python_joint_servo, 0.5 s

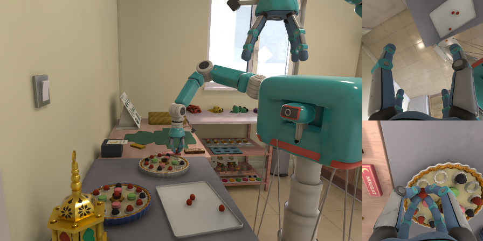R joints 88 92 -124 106 96 -46 -1, 357 -509 834, 0 0 -100, 91 41 0, 16, tips 0 -15 123, 15 0 123, 0 15 123, -14 0 123. L joints 124 43 -88 44 -62 115 -59, 523 220 1296, 0 0 -100, 0 -100 0, 126, tips 0 73 123, 73 0 123, 0 -73 123, -73 0 123. Torso joints 444. Base. Camera 952 605 1272, -47 -85 -21, -88 48 2
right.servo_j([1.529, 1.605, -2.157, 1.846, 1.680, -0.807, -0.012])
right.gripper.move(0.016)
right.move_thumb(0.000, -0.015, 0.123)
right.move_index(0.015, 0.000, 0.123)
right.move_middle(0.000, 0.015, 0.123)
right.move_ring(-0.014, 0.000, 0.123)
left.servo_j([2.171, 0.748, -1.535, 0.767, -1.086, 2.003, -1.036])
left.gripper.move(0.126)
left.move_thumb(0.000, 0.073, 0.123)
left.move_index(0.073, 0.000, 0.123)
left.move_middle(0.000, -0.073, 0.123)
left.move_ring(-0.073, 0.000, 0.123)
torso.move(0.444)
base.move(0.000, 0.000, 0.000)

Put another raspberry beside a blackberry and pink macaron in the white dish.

right.servo_j([1.461, 1.548, -2.159, 1.810, 1.662, -0.736, 0.010])
right.gripper.move(0.001)
right.move_thumb(0.000, -0.012, 0.122)
right.move_index(0.010, 0.000, 0.121)
right.move_middle(0.000, 0.010, 0.121)
right.move_ring(-0.009, 0.000, 0.121)
